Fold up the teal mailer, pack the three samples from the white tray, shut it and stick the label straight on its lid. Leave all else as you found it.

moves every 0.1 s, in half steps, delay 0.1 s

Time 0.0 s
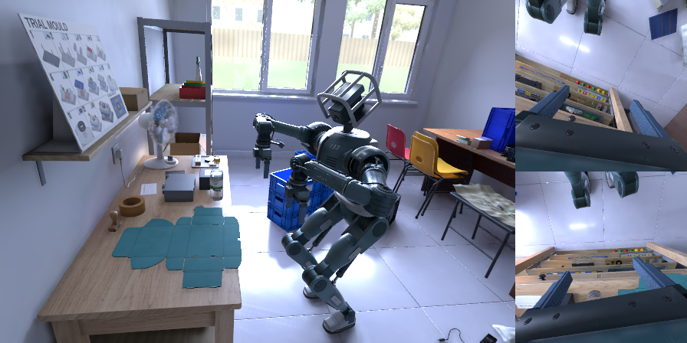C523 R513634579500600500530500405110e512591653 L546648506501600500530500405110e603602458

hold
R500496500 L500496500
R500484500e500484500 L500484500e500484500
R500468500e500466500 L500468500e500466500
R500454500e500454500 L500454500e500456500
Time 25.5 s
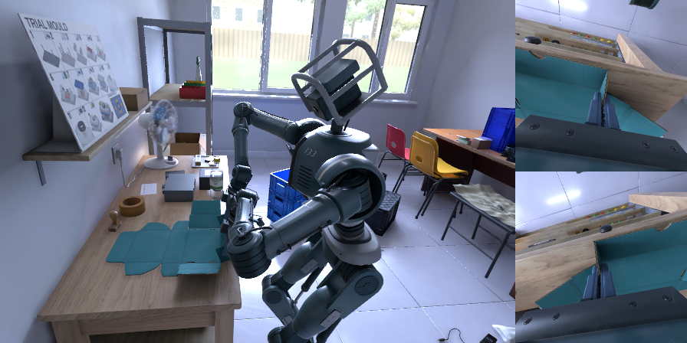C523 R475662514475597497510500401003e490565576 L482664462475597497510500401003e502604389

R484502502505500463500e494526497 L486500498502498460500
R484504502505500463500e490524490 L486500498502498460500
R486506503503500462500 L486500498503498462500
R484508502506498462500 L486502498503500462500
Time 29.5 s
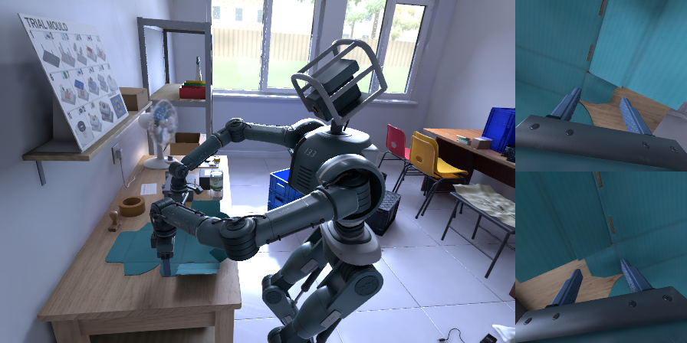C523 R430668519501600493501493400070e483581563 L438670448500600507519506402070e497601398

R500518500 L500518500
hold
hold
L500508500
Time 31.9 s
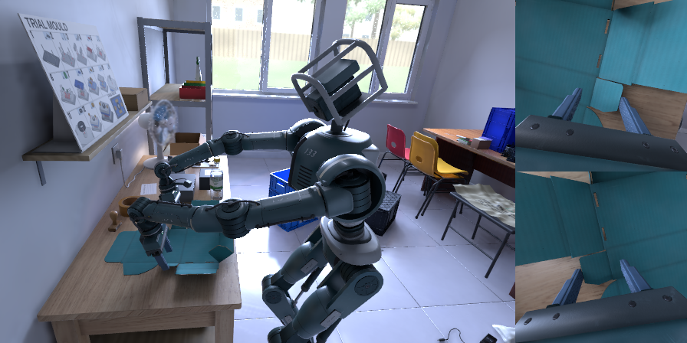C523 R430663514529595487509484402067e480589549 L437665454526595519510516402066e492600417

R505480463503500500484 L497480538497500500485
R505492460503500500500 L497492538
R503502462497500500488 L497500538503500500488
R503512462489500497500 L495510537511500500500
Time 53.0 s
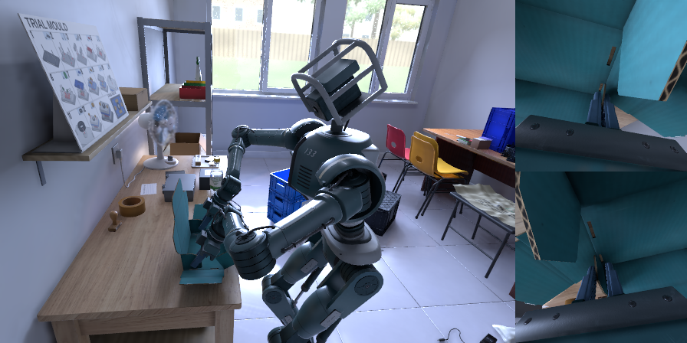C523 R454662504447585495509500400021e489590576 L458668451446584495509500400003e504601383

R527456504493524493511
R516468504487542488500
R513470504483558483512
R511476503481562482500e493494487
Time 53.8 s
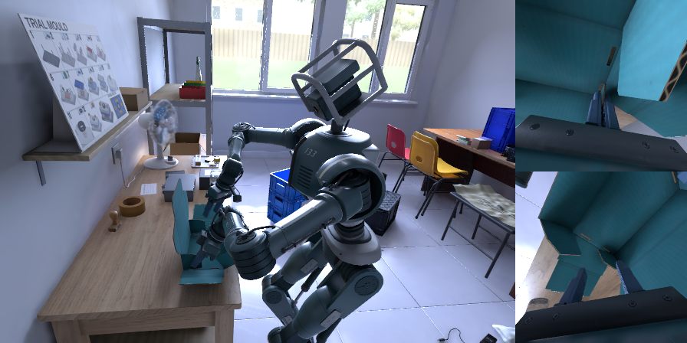C523 R462649505463593506445484418058e489587576 L458668451446584495509500400003e504601383

R518498504483552486516
R521502504483552486500
R523504502483552486517
R523504502483550486500
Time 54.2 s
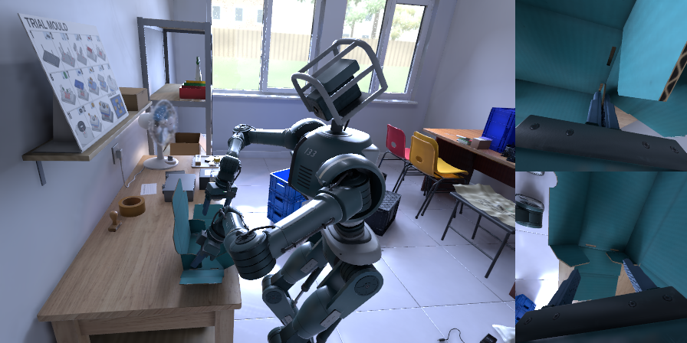C523 R467649506475597505417481448082e490589577 L458668451446584495509500400003e504601383

R523506502485548486517
R523508502485548486500
R523506502486544489500
R514504502490528493500
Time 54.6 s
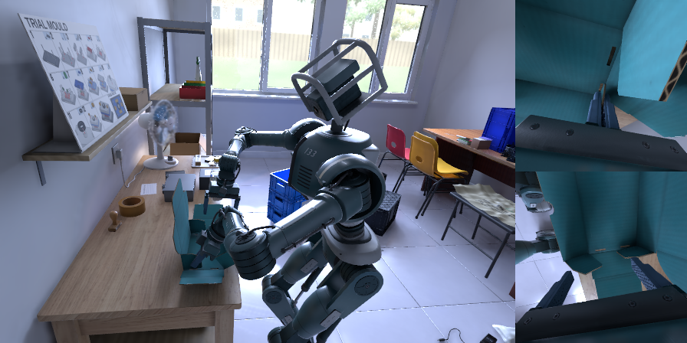C523 R472650506486599501403486482104e492593579 L458668451446584495509500400003e504601383

hold
hold
R499500499
R499504499
R503522503
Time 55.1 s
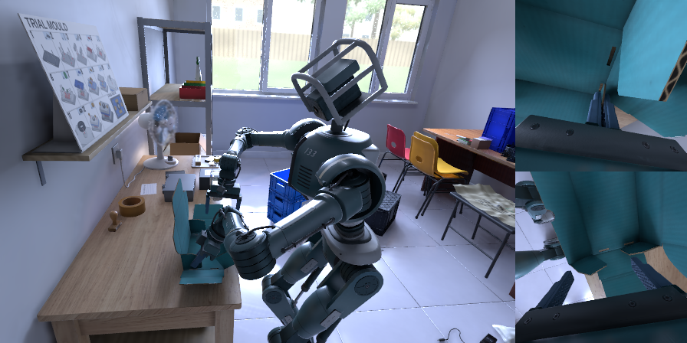C523 R473650507488599499401488491104e493594581 L458668451446584495509500400003e504601383

R504538507
R500534506
R493518502
R487502499
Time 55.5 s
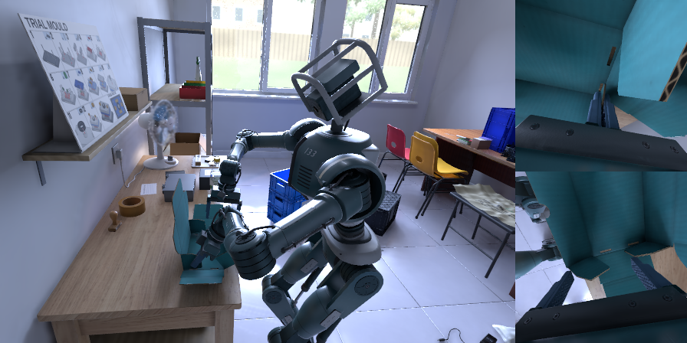C523 R473656508488599499401488491104e494596582 L458668451446584495509500400003e504601383

R483494498
R480490498
R480492498
R477494498
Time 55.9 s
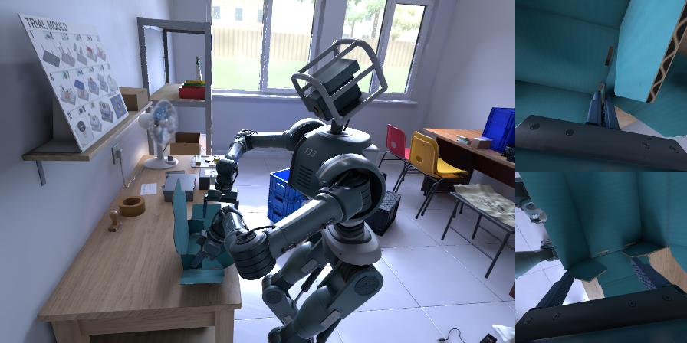C523 R470655507488599499401488491104e493596581 L458668451446584495509500400003e504601383

R477494498
R477496498
R477500498
R474502498
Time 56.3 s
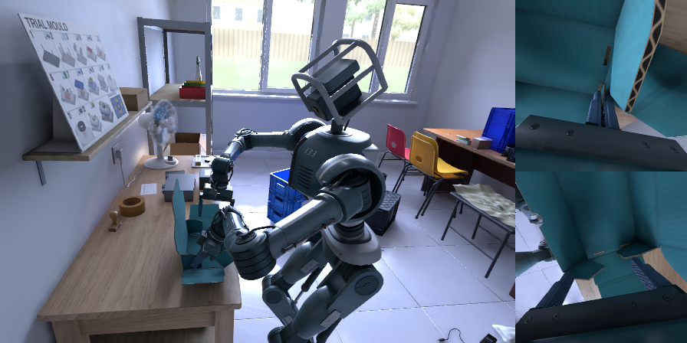C523 R466653507488599499401488491104e492595580 L458668451446584495509500400003e504601383

R474504498
R474506498
R477510498500500503490
R480514498
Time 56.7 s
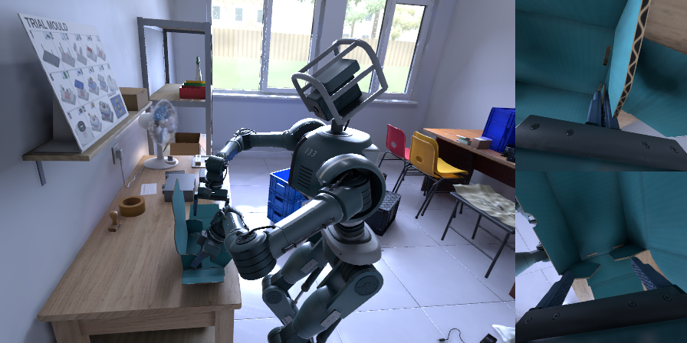C523 R461653506489599499401489491104e491594578 L458668451446584495509500400003e504601383

R484516499499500501500
R490520499500500494500
R497522500501500487500
R500522500501500487500
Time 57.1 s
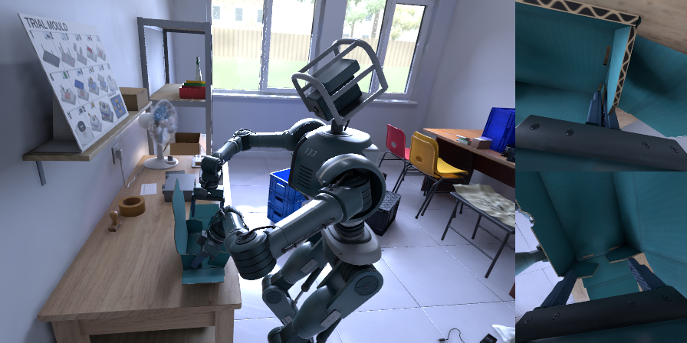C523 R459653506493600499401493490094e490595576 L458668451446584495509500400003e504601383

R500522500500500489500
R500520500500500494500
hold
hold
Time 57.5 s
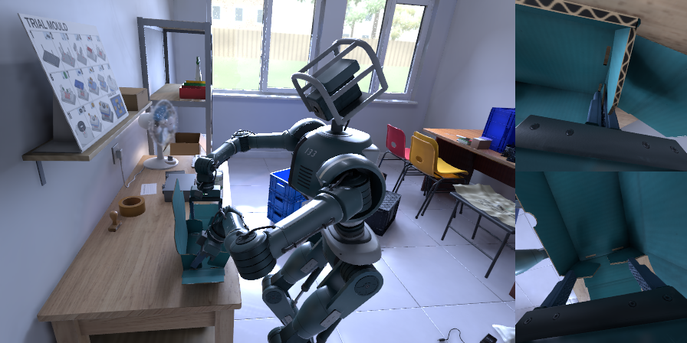C523 R459654506501600500401501490094e489595574 L458668451446584495509500400003e504601383

R497516500500500503492
R494518500500500503484
R493516499
R493514499499502504485
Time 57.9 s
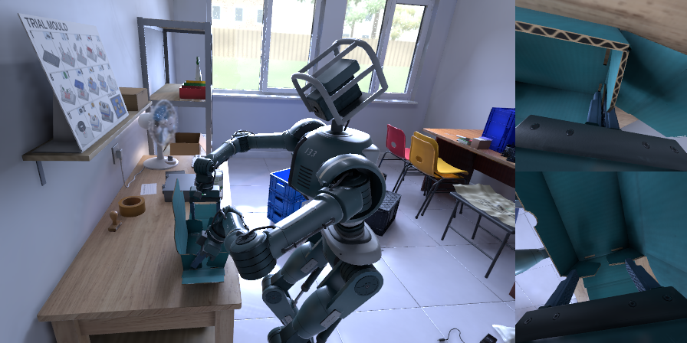C523 R458655505501600500401502490080e489595573 L458668451446584495509500400003e504601383

R493512499
R492510500500500503500
hold
hold
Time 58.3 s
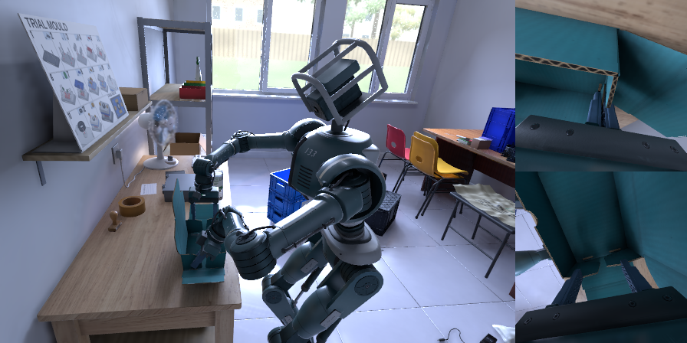C523 R456655505500600500400500490070e488596573 L458668451446584495509500400003e504601383

R499508501500500500500
hold
L500508500500500497515
hold
hold
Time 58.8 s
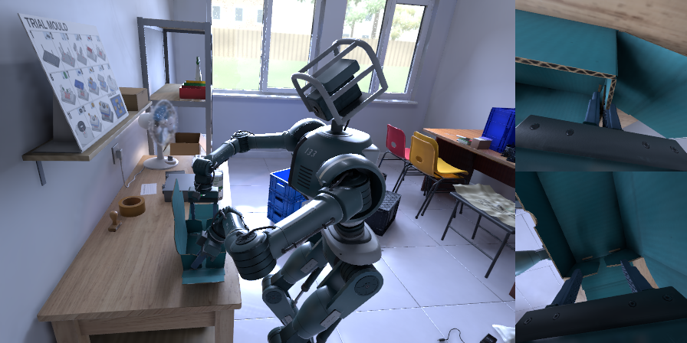C523 R456655505500600500400500490070e488596572 L458669451447585495509500400011e504601383

hold
L503496500
L523464502e498480493
R501510501 L541432500501500499495e501464482
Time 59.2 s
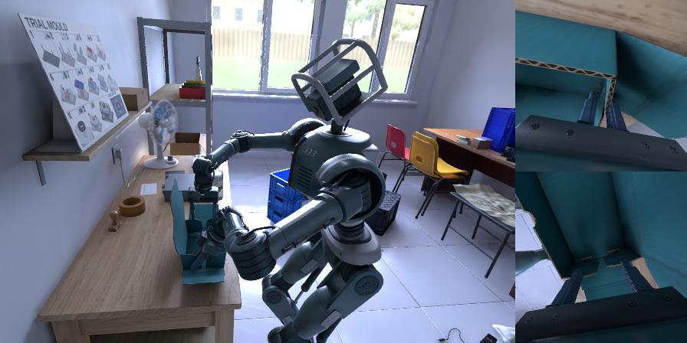C523 R456655505500600500400500490070e488596573 L458669451447585495509500400018e504601383

L542422482508502488500
R501510501501500499497 L531432458518502475490
L522438439525502465500
L516448427530502460495
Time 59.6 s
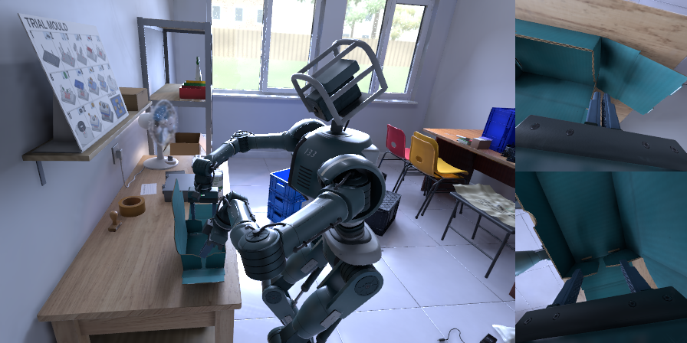C523 R456655505500600500400500491067e488596572 L467653446457590503509508401004e509593374

L513462422531502461500
R503510500 L512480418530502465500
Re500498500 L512506415526502470500
L512528418521502475500
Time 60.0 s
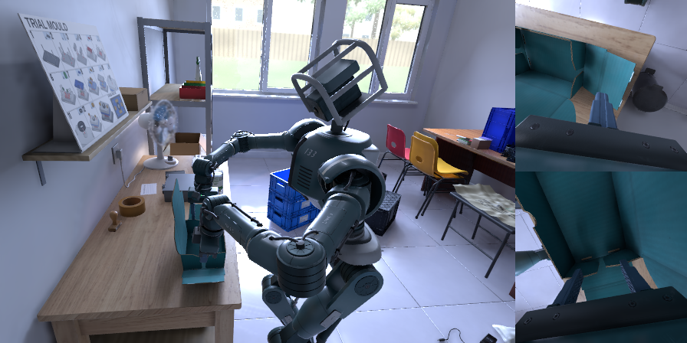C523 R456655505499600500400499491067e488596572 L470646429482595524512526404000e526587359

L510546435515502481500
R503510500499500499497 L506556456510502487500
L501562482
L500560497e492514506
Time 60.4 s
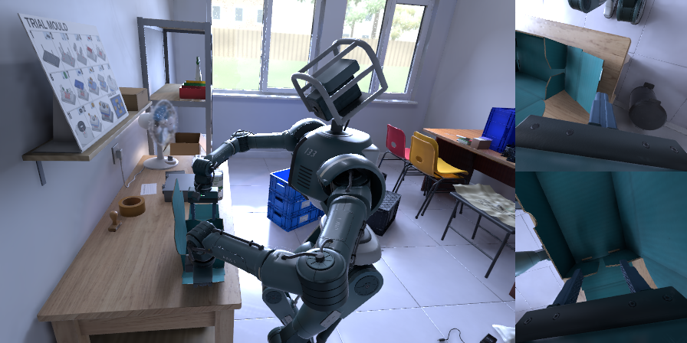C523 R456656505500600500400500491065e488595572 L472656416495594534514534407000e535589354

R503510503 L499540504
hold
L500502500
hold
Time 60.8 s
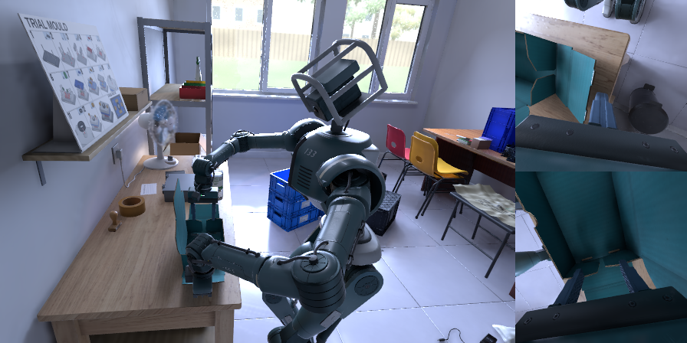C523 R456656505500600499400500491065e488595573 L472663417495594534514534407000e533591355

hold
hold
L497500511
R504510501501500499497 L495494523
L492476531
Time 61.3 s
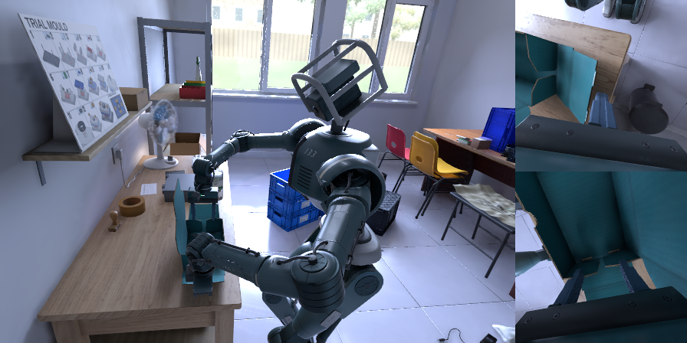C523 R456656505500600499400500491064e488595573 L472663418495594534514534407000e533591355

R503510500 L494456536500500500516
L494452538
R503512500500500500497 L494456538
L493460545
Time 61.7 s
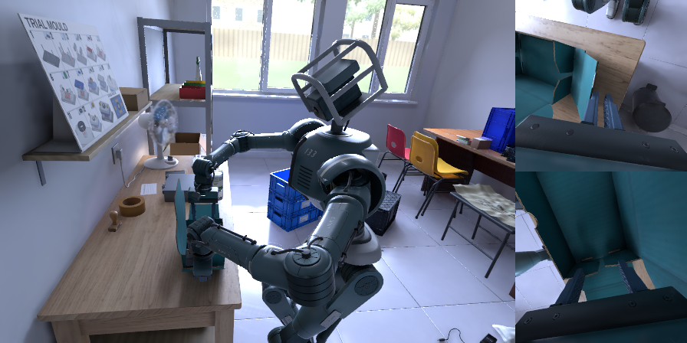C523 R456656505500600500400500491059e488595572 L470654425494594533514534407015e529590357

L493466554499500499508
L492472561496500499500e454490531
R504512501501498499496 L490478563493500499508e447488538
L489488561493500499500e449490540
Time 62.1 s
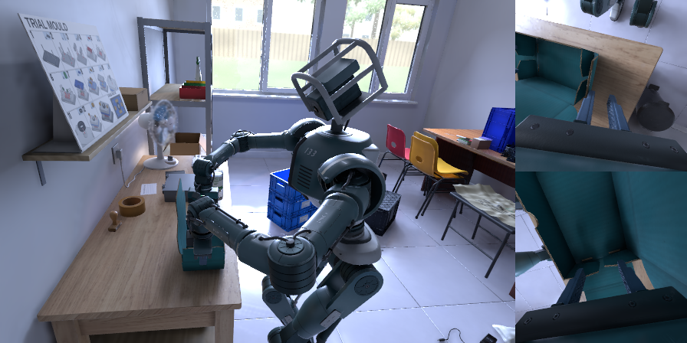C523 R456656505500600500400500491056e488595572 L468647437495595532515532406028e522588362

L492500555496500499514e456496538
L493508545503500500500e472504526
L494518533507500501518e489512512
L488528522510500510500e501520501
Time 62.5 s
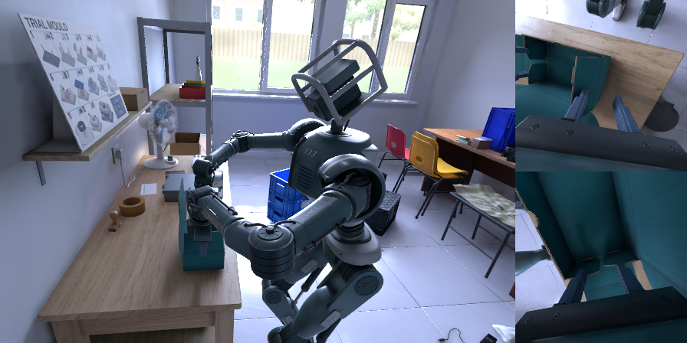C523 R456656505500600500400500490055e488595572 L467647447495595530515530406045e513587369

L481534517510500518508e506526500
L479536513508500524500
L483534512505500527496
L489528512496500527500
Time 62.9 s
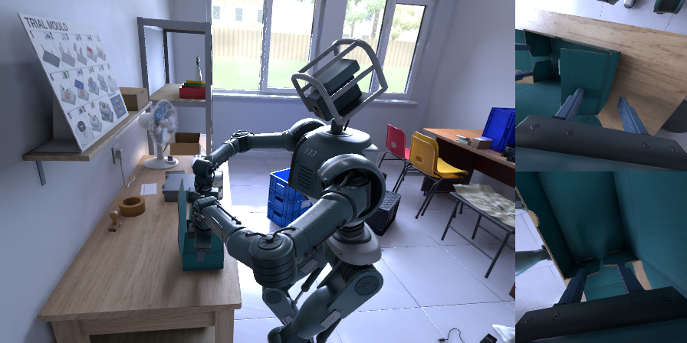C523 R456656505500600500400500490055e488595572 L464653451483591537510539408062e514592369

L495522511488500527496
L498514514480496527496
L500512511474492525496
L499516507468490522496
